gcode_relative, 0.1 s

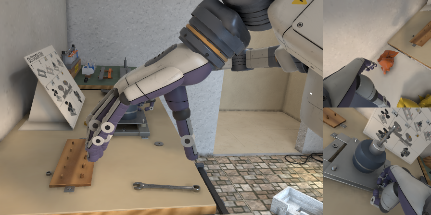R 590 -477 33, -5 1 -100, 100 -5 -5, 6, tips 18 31 106, 19 61 106, 6 43 74, -10 40 66, -22 39 59. L 545 319 256, 0 0 -100, -100 4 0, 96, tips 15 12 123, 21 -106 124, 4 -106 125, -13 -107 122, -28 -104 102. Base. Camera 535 638 414, -2 -95 -31, -100 0 6

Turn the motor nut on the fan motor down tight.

T1 G91 G1 X19.0 Y-0.6 Z0.6 A0.0 B-3.2 C0.1 S8.7
